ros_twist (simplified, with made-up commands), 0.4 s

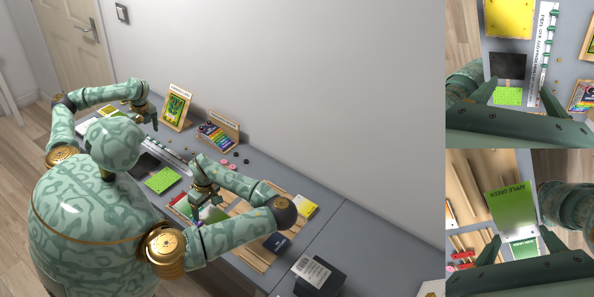R 382 -100 84, 0 -1 -100, -100 0 0, 80. L 463 306 161, 1 0 -100, 99 -16 0, 88. Base. Camera -183 -674 1096, 56 49 -67, 66 -75 0

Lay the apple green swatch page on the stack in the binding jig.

right_twist: {linear: {x: 0.006, y: 0.212, z: -0.002}, angular: {x: 0.00, y: 0.00, z: 0.00}}
right_gripper: {position: 0.075}
left_twist: {linear: {x: 0.000, y: 0.000, z: 0.000}, angular: {x: 0.00, y: 0.00, z: 0.00}}
left_gripper: {position: 0.088}
cmd_vel: {linear: {x: 0.000, y: 0.000}, angular: {z: 0.000}}
